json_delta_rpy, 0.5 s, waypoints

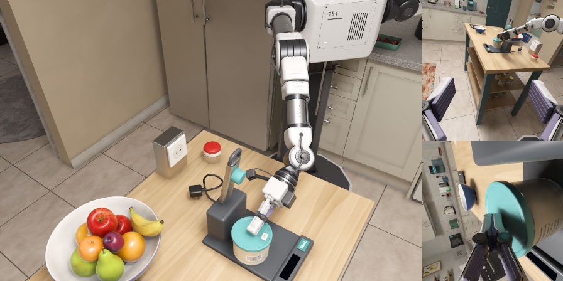R 822 -521 110, 56 -69 -46, -29 36 -89, 0. L 512 367 353, 40 -90 -14, -89 -42 16, 96. Camera 1371 -692 868, -77 10 -63, 16 99 -4

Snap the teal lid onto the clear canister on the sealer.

{"right": {"position": {"x": 4.6, "y": -6.8, "z": 1.8}, "rotation": {"roll": 0.5, "pitch": 0.8, "yaw": 0.0}}, "left": {"position": {"x": 3.2, "y": -1.4, "z": -0.7}, "rotation": {"roll": 0.1, "pitch": 0.1, "yaw": 0.0}}}
